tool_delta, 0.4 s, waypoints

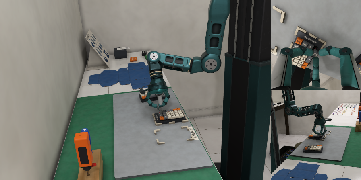R 60 607 1162, 0 100 -1, -9 1 100, 17, tips 0 -16 137, 15 9 136, -14 8 136. Base. Camera 663, -4 39 92, 100 9 0

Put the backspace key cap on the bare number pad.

R500500502500500500485t500503498i492496494m508497495 B500500500
